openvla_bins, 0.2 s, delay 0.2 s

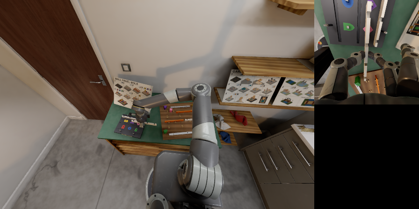R -119 158 944, 2 53 85, 17 -84 52, 1, tips 0 -14 175, 30 102 174, 0 10 178, -30 102 174. Base. Camera 1792, 0 -61 -79

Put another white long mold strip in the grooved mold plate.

93 128 130 128 132 131 0 128 128 128 128 125 129 128 128 128 128 125 129 128 128 128
